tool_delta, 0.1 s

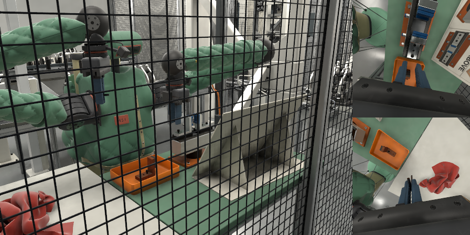R -221 179 828, 0 100 0, -4 0 -100, 4. L -11 310 1042, 0 100 0, 65 0 -76, 22. Camera 1310, -1 28 96, 100 2 0

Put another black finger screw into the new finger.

R499501500500500500496 L458502518500500500500
